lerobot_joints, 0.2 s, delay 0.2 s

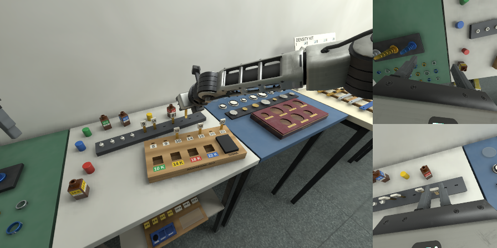R joints 105 17 -121 83 -115 36 64, 628 -21 923, 66 27 -70, 39 -92 1, 19. L joints 133 75 -122 95 -79 99 17, 402 439 1002, 0 0 -100, 0 -100 0, 85. Torso joints 356. Base. Camera 126 -3 1240, 78 -3 -63, -4 -100 0
{"right_j1.pos": 105.3, "right_j2.pos": 17.3, "right_j3.pos": -120.7, "right_j4.pos": 82.8, "right_j5.pos": -114.9, "right_j6.pos": 35.8, "right_j7.pos": 63.6, "right_grip.pos": 17, "left_j1.pos": 132.6, "left_j2.pos": 75.2, "left_j3.pos": -122.0, "left_j4.pos": 94.9, "left_j5.pos": -79.1, "left_j6.pos": 98.5, "left_j7.pos": 17.5, "left_grip.pos": 77, "t1.pos": 355.7, "forward.pos": 0.0, "left.pos": 0.0, "turn_left.pos": 0.0}

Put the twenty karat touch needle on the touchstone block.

{"right_j1.pos": 110.1, "right_j2.pos": 31.1, "right_j3.pos": -122.4, "right_j4.pos": 103.7, "right_j5.pos": -127.5, "right_j6.pos": 44.0, "right_j7.pos": 78.8, "right_grip.pos": 14, "left_j1.pos": 132.6, "left_j2.pos": 75.2, "left_j3.pos": -122.0, "left_j4.pos": 94.9, "left_j5.pos": -79.1, "left_j6.pos": 98.5, "left_j7.pos": 17.5, "left_grip.pos": 77, "t1.pos": 356.1, "forward.pos": -0.2, "left.pos": 0.0, "turn_left.pos": 0.0}
